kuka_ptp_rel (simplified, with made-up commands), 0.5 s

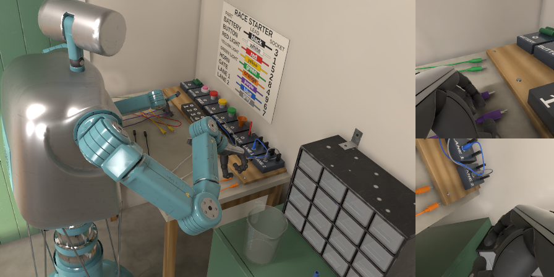R joints 50 32 -54 117 12 -103 35, 502 -199 134, 7 -42 -91, 99 16 0, 12, tips 18 28 107, 17 66 108, 6 44 75. L joints 19 20 -8 91 -23 -79 114, 539 426 11, 55 5 -84, 7 -100 -1, 12, tips 17 -28 107, 17 -66 108, 6 -44 74. Torso joints 317. Base. Camera -137 -1006 994, 44 69 -58, 87 -48 9

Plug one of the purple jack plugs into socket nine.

R: GRIP(11.7)
L: PTP_REL {A1 0.46, A2 -0.58, A3 -0.23, A4 -3.31, A5 -0.76, A6 2.54, A7 1.22}
L: GRIP(12.4)
